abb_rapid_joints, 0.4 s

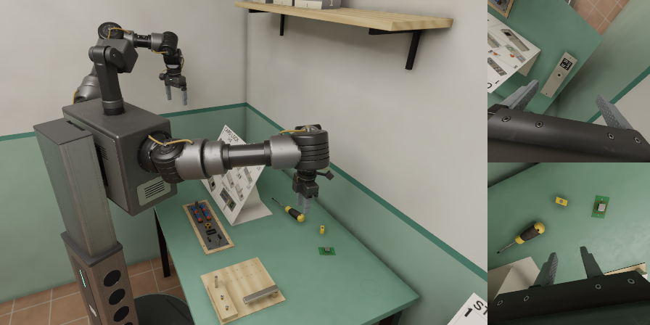R joints 109 58 -121 101 -74 8 -18, 484 -453 141, -1 1 -100, -50 -86 0, 44. L joints 138 31 -134 93 -74 39 141, 537 335 364, 0 0 -100, 0 100 0, 110. Torso joints 743. Base. Camera -413 -959 874, 65 59 -48, 67 -74 1
T_ROB_R: MoveAbsJ [109.2,57.7,-121.1,101.0,-73.9,8.0,-18.3], vmax, fine, tool0;
T_ROB_R: g_MoveTo 43.6;
T_ROB_L: MoveAbsJ [138.1,31.4,-133.6,92.8,-74.3,38.7,141.1], vmax, fine, tool0;
T_ROB_L: g_MoveTo 110.0;
Set_torso [743.2];
Set_base [0.0,0.0,0.0];

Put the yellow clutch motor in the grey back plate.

T_ROB_R: MoveAbsJ [98.0,48.7,-120.1,71.1,-68.7,12.6,-9.8], vmax, fine, tool0;
Set_base [0.2,0.0,0.0];
